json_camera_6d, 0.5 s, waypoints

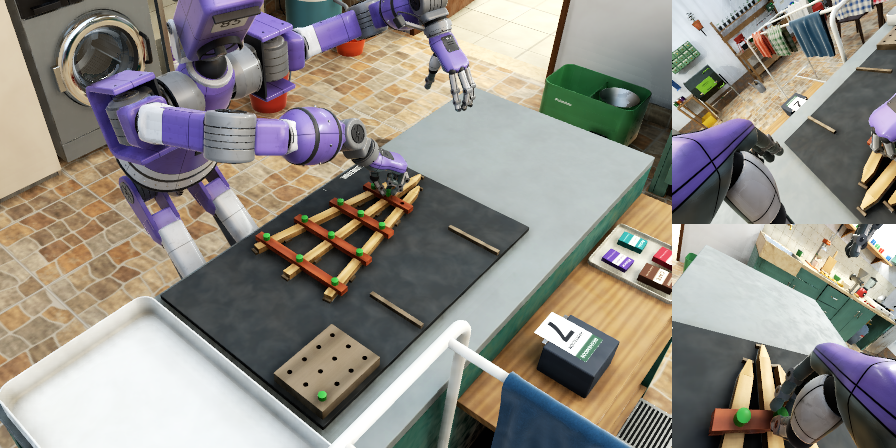R 123 -81 1557, 4 73 68, 95 -24 19, 4, tips 15 36 123, 24 54 124, 6 58 124, -10 43 56. L 253 -302 1539, 0 76 65, -54 -55 64, 96, tips 15 12 123, 21 -106 124, 4 -106 125, -13 -107 122. Base. Camera 1007, 0 -76 -65
{"right": {"position": [0.123, -0.081, 1.557], "rotation": [-0.305, -0.643, 0.702, 0.951, -0.239, 0.195], "gripper": 0.004, "thumb": [0.015, 0.036, 0.123], "index": [0.024, 0.054, 0.124], "middle": [0.006, 0.058, 0.124], "ring": [-0.010, 0.043, 0.056]}, "left": {"position": [0.253, -0.302, 1.539], "rotation": [-0.841, 0.355, -0.409, -0.542, -0.548, 0.638], "gripper": 0.096, "thumb": [0.015, 0.012, 0.123], "index": [0.021, -0.106, 0.124], "middle": [0.004, -0.106, 0.125], "ring": [-0.013, -0.107, 0.122]}, "base": [0.000, 0.000, 0.000]}

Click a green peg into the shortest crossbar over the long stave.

{"right": {"position": [0.123, -0.074, 1.562], "rotation": [-0.304, -0.644, 0.702, 0.952, -0.233, 0.199], "gripper": 0.000, "thumb": [0.017, 0.049, 0.119], "index": [0.022, 0.047, 0.122], "middle": [0.005, 0.052, 0.122], "ring": [-0.010, 0.043, 0.056]}, "left": {"position": [0.254, -0.302, 1.539], "rotation": [-0.841, 0.355, -0.409, -0.542, -0.549, 0.637], "gripper": 0.096, "thumb": [0.015, 0.012, 0.123], "index": [0.021, -0.106, 0.124], "middle": [0.004, -0.106, 0.125], "ring": [-0.013, -0.107, 0.122]}, "base": [0.000, 0.000, 0.000]}
